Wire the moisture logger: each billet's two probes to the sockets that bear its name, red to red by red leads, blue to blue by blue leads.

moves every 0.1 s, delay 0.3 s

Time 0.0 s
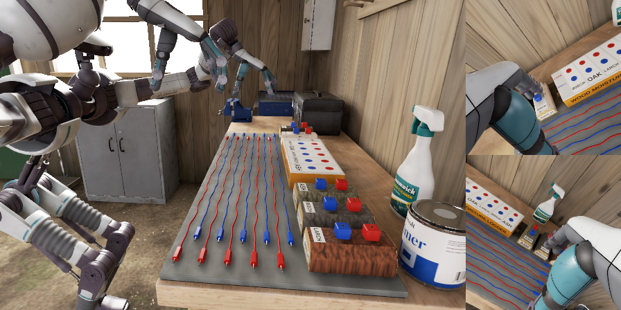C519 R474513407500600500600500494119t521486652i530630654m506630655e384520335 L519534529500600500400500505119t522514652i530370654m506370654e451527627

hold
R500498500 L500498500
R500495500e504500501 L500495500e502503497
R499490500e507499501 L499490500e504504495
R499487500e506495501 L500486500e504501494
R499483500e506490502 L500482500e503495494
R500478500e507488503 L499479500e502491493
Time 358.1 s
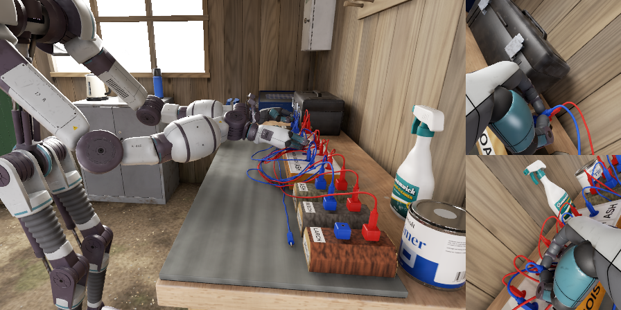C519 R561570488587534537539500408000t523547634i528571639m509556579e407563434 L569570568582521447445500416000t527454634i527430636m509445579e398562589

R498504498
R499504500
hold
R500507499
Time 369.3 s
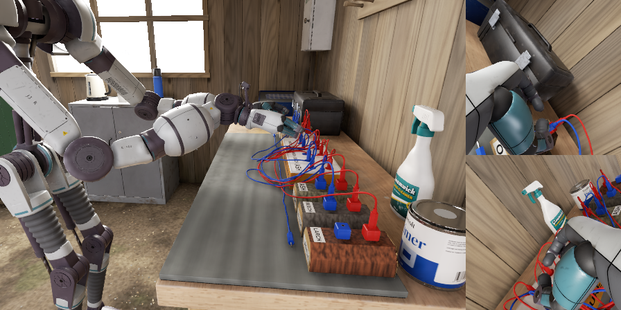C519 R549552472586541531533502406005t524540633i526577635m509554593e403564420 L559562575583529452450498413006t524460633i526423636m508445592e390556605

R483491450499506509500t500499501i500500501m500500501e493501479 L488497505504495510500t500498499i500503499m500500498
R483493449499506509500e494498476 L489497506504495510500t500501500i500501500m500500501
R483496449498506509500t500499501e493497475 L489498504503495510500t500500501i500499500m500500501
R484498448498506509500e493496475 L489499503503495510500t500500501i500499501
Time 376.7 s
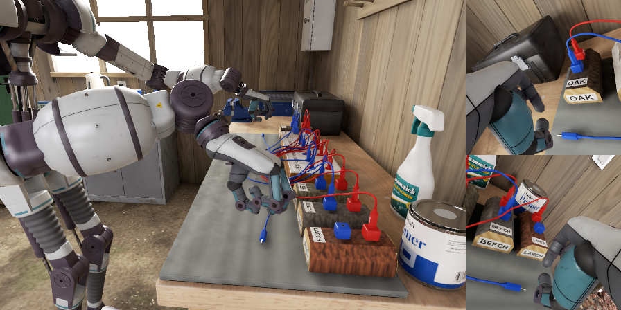C519 R514571369513598484589481458004t524541634i526576636m509554592e377535344 L534572583518598510410520462004t524459634i527425636m509446593e401524627

R499502499495485506500e500486491 L499500502508516505500
R500503499495487506500 L499501501507516505500
R500502500497491504500 L499503500507515505500
R500502500498494502500 L500503501506512504500
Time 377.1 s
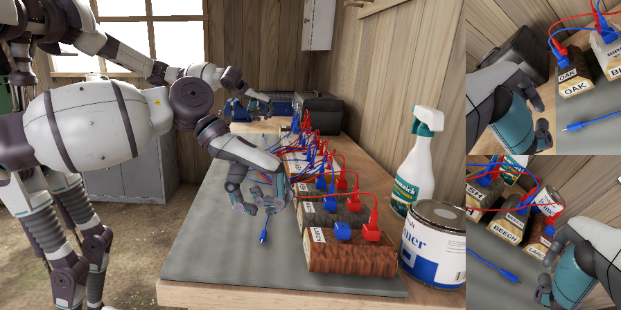C519 R513572368508597476598488484004t524541634i526576636m509554592e377530340 L533573584513597519402515490004t524459634i527425636m509446593e400519630

R500501499499497501500 L500501501503507503500
hold
R500500500
L500500500
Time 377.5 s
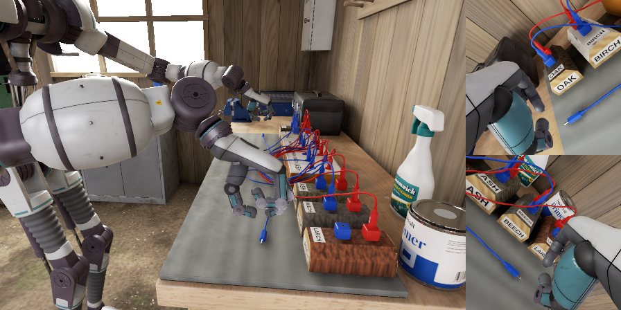C519 R513573368507596473599491492004t524541634i526576636m509554592e377528339 L533574585511596524401510505004t524459634i527425636m509446593e401517631

L500500500500500500500
L500501500501502500500
L500501500502503501500
L500501500501503501500
hold
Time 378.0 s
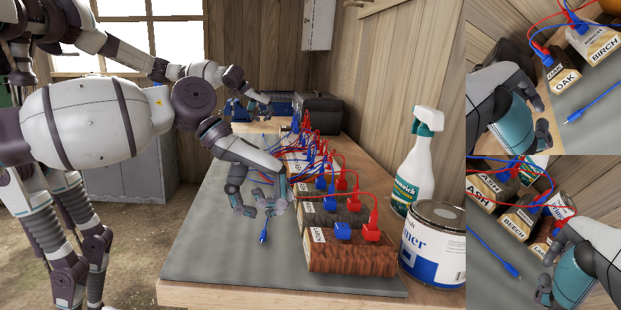C519 R513573368507596473599491492004t524541634i526576636m509554592e377528339 L533574585511596525401510507004t524459634i527425636m509446593e401516631

hold
hold
R500503502501501500500 L501502498
R501506505 L501506495499499500500e503500498
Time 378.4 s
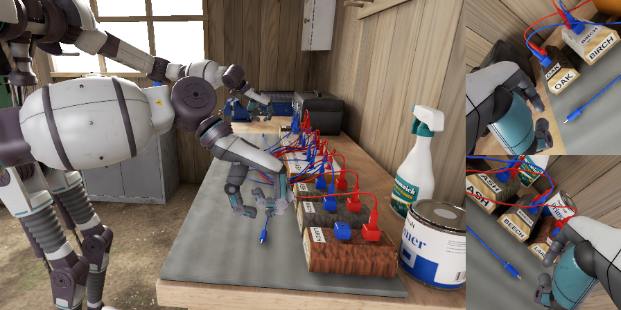C519 R513573368507596473599491492004t524541634i526576636m509554592e377528339 L533574585511596525401509509004t524459634i527425636m509446593e401516631

R503512509503502500500 L501512491497499501500
R504516511504504500500 L502516489496499501500
R504520512505506500500 L502520487494499501500
R504521512506506500500 L502521488494499501500
R503520510506505500500 L502519491495499501500
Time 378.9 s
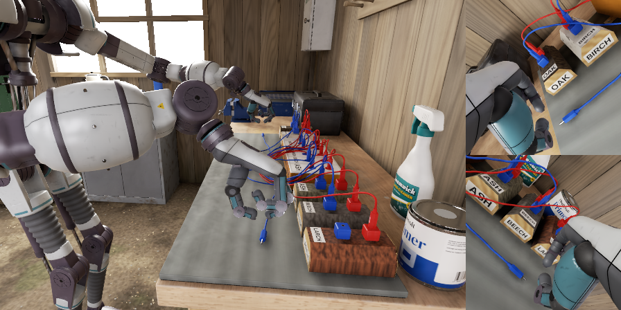C519 R514577371506597477599491488004t524541634i526576636m509554592e378531342 L533578581510597522401508508004t524459634i527425636m509446593e403518629

R502519508504504500500 L501518493496499501500
R501517505 L500516495
R500513503 L499513497
R500508500 L500508499
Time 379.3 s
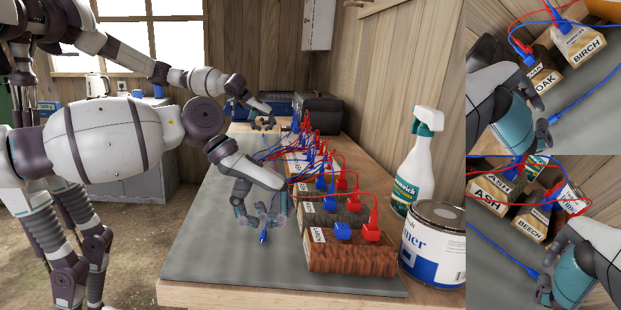C519 R515585376504599484598493480004t524541634i526576636m509554592e380536347 L534586577508599515400507506004t524459634i527425636m509446593e403522626

R500505500 L500505500
R500503500 L500503500
hold
hold
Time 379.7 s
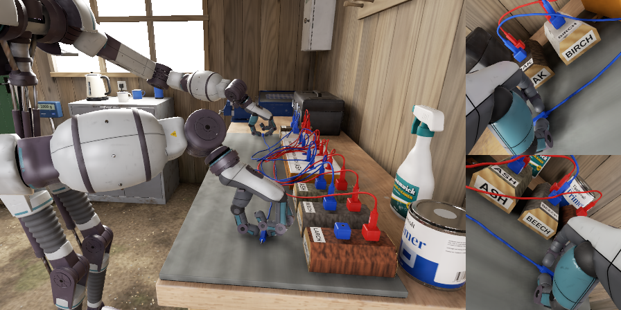C519 R516590377504599485597493479003t524541633i526575635m509554592e380538348 L534591576508599514400507506004t524459634i527425636m509446593e403524625

Rt500502500i500498500 Lt500497500i500502500
Rt500504500i500495500 Lt500495500i500505500
L500502500500500500500
Rt500504500i500496500 Lt500496500i500505500
Rt501499500i500501500 Lt500500499i500501499
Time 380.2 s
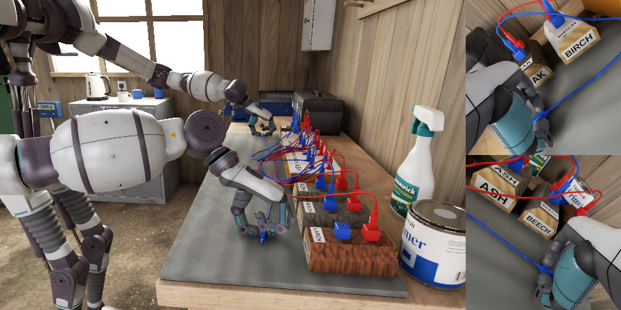C519 R516590377504599485597493479002t524542633i527575635m509554592e380538348 L534591576508599514400507506002t524458633i527426635m509446593e403524625

Rt501501499i500498499m500500498 Lt501498498i501502498m500500496
Rm500499496
Rt501502499 Lt501497499i501503499
Rm500500496 Li500503500m500500496
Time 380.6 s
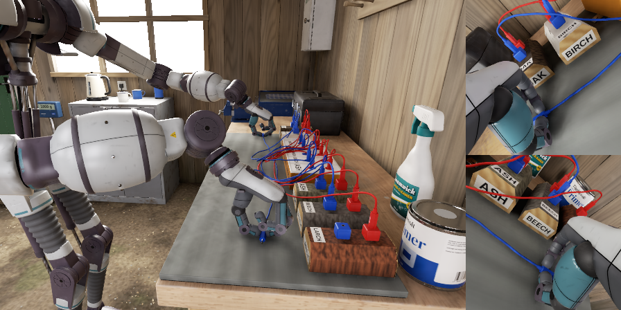C519 R516590377504599485597493479000t524544633i527573634m509554592e380538348 L534591576508599514400507505000t524456633i527428635m509445592e403524625

Rm500500496
Lm500500496
Rm500500497 Lm500500496
Rm500501499 Lm500500499
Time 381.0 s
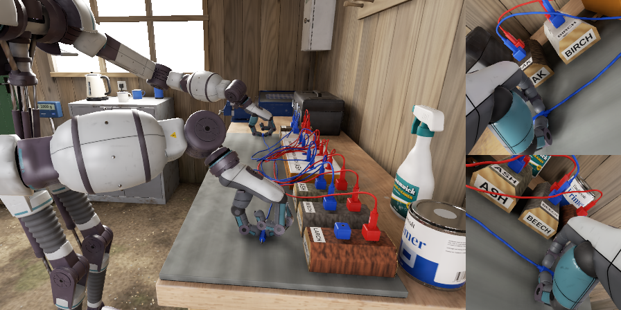C519 R516590377504599485597493479000t524544632i527572634m509554588e380538348 L534591576508599514400507505000t524455633i527428635m509445587e403524625

Rm500501501 Lm500500502
R500501500m500500503 L500501500m500500504
R500499500m500500503 L500499500
R500495500e501495497 L500495500m500500502
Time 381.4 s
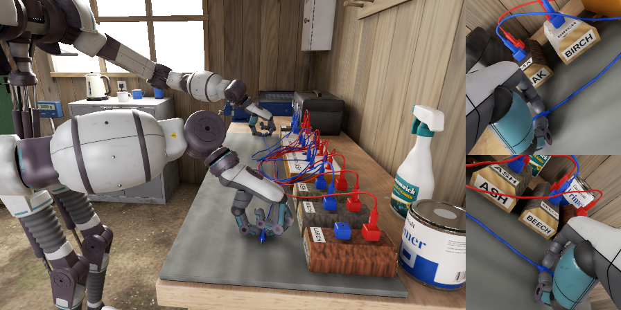C519 R516590377504599485597493479000t524544632i527572634m509554585e380538348 L534591576508599514400507505000t524456633i527429635m509445585e403524625

R500490500i500497499m500500501 L500490498
R500483499m500500501 L500483493t501497499i501503499m500500501
R499479498502500500500t500503499i501497499 L498478485499499499500t501496499
R500471494505502497500i501496499 L497471475495495497500i501504498
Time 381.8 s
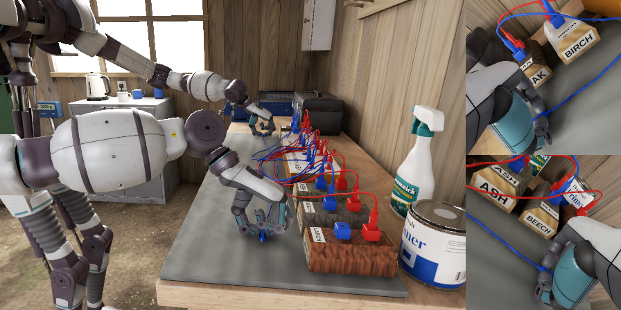C519 R516589377504599485598493479000t524545632i527572635m509554588e380537347 L534590576508599514400507506000t524455633i527429635m509446588e403523625

R501468490509505494500t500504498i501496498m500500499 L496468468491492494500t501495498i501505497e500501499
R501470488511506493500t500505499i500495498m500500497 L496472465488490492500i501506497m500500499
R501475487512506493500t500506498 L496477464487489492500t501494498
R502478487513506492500i501494497m500500497 L496481463487489492500t501494497i501507496
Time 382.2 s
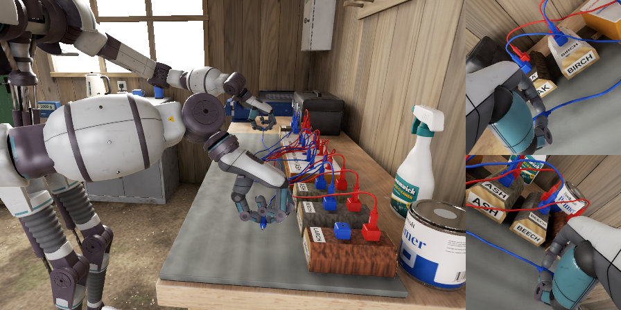C519 R516578375507599490597491476000t524545632i528571635m509554588e378534344 L533579567511599509401511500000t524455633i528429636m509445588e404523625

R502480485513506492500t501507497i502493496m500500497 L497483463487489492500t501493497m500500499
R502483484512506492500i502492496 L497486463488489492500
R502485484512506492500t501508497m500501497e486498493 L497487463488489491500t501492497i501509496m500500499e501523481
R502487484513506492500i501491495e486499493 L497489463487488491500e501525478
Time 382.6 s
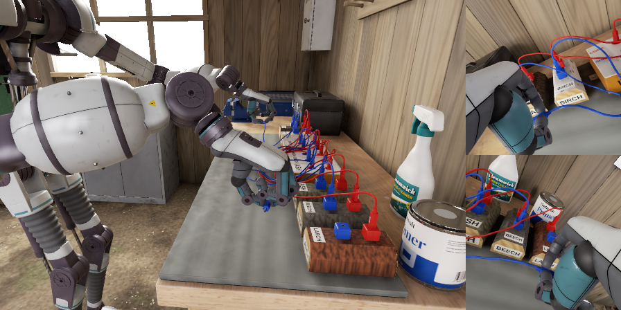C519 R517565370519598509592485464000t524546633i527571635m509554584e372532340 L532567549525596491405523479000t524454633i528429635m509445587e403530621

R503487484513506491500t501508496m500501498 L497490463487488491500t501491496i501510495m500500499e501527474
R503490485512506492500t501509496i501490495m500500498 L497493463488489492500
R504490484512507492500 L499494463488489491500t501490495i502511494m500500499
R505492484512507492500m500500498 L499496464488489491500
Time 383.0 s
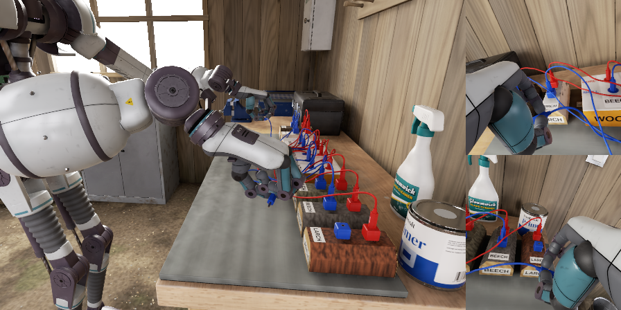C519 R519559363532591525586483453000t524546633i527571635m509555582e366532337 L532561532540589479414528458000t524454633i527429636m509445586e404541611

R504494484512506492500t501510495i502489494 L499497465488488491500t501489494i502512493m500500499e499529462
R505493484513506491500 L500497465487488491500e500527460
R505495485513506491500t501509496i502490494 L500498465487489491500t502488494i503513493m500500498e498527457
R505499486512507492500t501511495i502488493 L500501466488489492500e497526455
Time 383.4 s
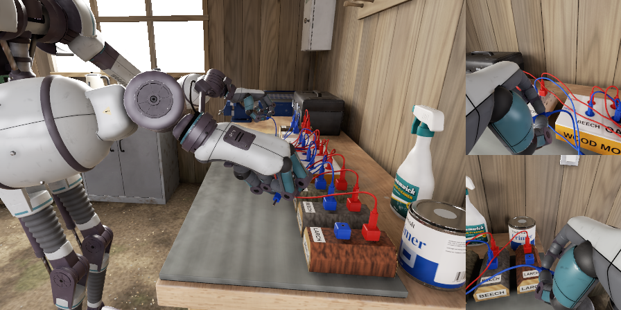C519 R521554357545581537579483442000t524546633i527571636m509555579e362535338 L532558517555578471426529439000t524454633i527429636m509445585e404553596

R506498486512507492500t501509496i502490494 L502500468488488491500t502487493i503514492e497523454
R507499486512506492500 L503502469488488491500e496520454
R507502486512506492500 L503505470488489491500t501486493i501514491m500500499e495518454
R508502487512507491500t501510495i502489493 L504505471487489491500e496516454
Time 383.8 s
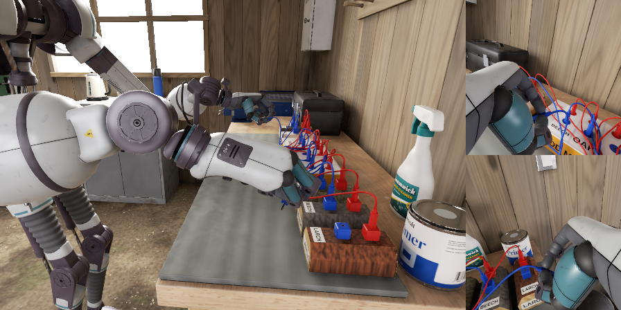C519 R524552351558567546571486431000t524546633i527571636m509555579e360540340 L533556502570564468442525422000t525454633i529430636m509445584e403564577

R509504489512507492500 L505507473487488491500t502485492i503515490e496513455
R509507490512507492500t502512494i503487492 L506509476488488491500e497510456
R510507491512506491500t501510495i502489493m500501499 L508509480488489491500t502484491i503516490m500500499e498506459
R511513493512506492500i502488493 L509513485488489492500t502483491e498504464
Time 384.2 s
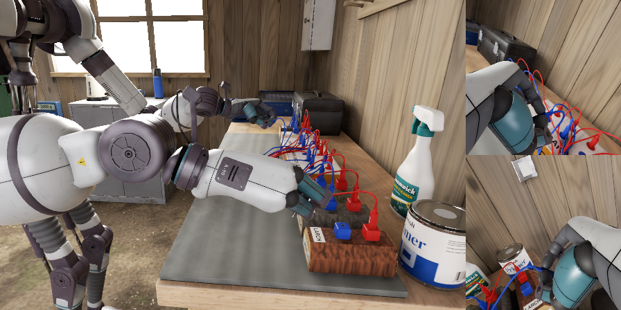C519 R528552346568552551564490424000t524546633i527571636m509555579e360547346 L535557491581550469456516412000t524454633i527430636m509445583e401571558

R511511495510506494500t501509496i502490494 L509512489490491493500i503517489m500499498
R508508498506504496500i502489493 L507509494493494495500t501485492i499515490m500499497
R505506500504502497500i502490494 L504507498496496498500t501487493i498513492
Lt502490495i499510493m500499497
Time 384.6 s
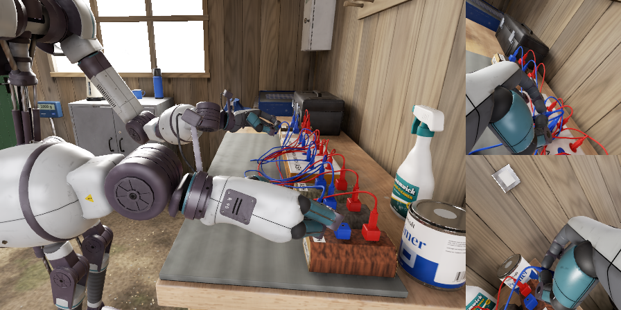C519 R532555342578535553557498418000t524546633i527571636m509556578e363554354 L539561483591534476473504404000t525454633i532430636m509445582e401573542

hold
R500500499500501500500 Lm500500499
hold
hold
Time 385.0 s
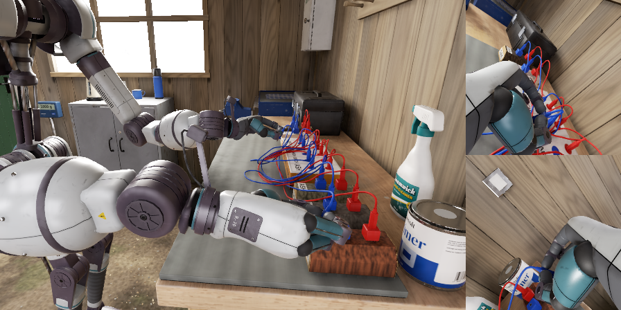C519 R534557342580529552555500416000t524546633i527571636m509556578e364555356 L541563482593529479478500403000t524454633i527429636m509444578e401573539

R500500501 L500500500500500499500
hold
hold
hold
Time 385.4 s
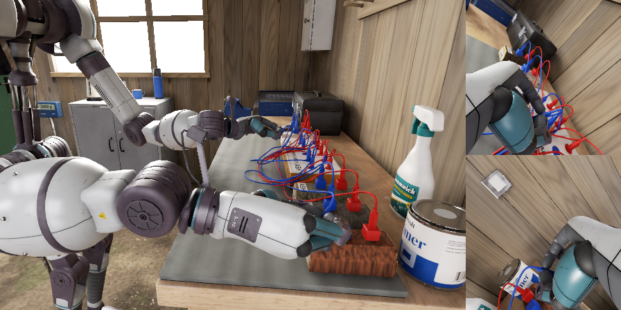C519 R535557342581529552554500416000t524546633i527571636m509556578e364556357 L541563482593529479478500403000t524454633i527429636m509444578e401573539

L504498497
L509496495
L516492491
L522490488500500499500
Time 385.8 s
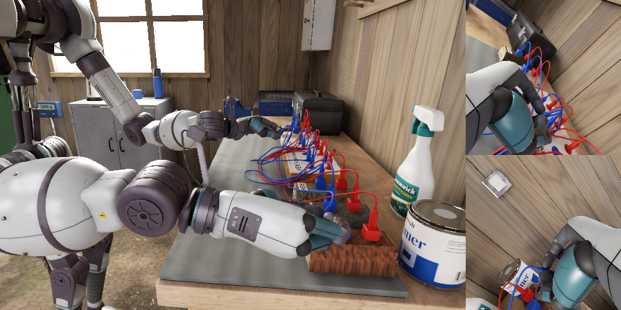C519 R534557342581529552554500416000t524546633i527571636m509556578e364556357 L541563482593529479478500403000t524454633i527429636m509444578e401573539

L527490485499500498500i502512493e523484484
L529495485499500498500t503487494i503514492
L529503487499500497500t503485492i503516490
L526511488499500497500t504483491i504518489
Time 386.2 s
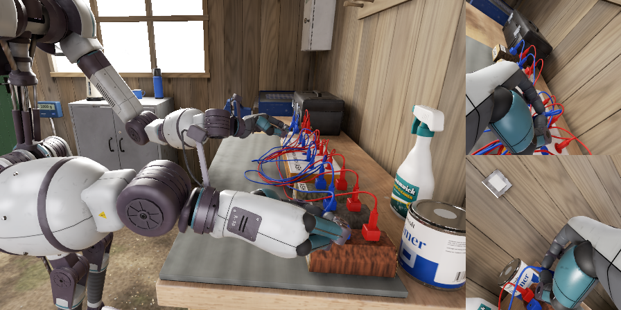C519 R534557342581529552554500416000t524546633i527571636m509556578e364556357 L550559477594527478478500403000t524454633i527429636m509444578e409568533

L517519493500500497500t503481489i503520486
L507522496500501497500t503477487i501521486
L501520500t503479488i503521487
L500512501t503482490i504517489m500500499
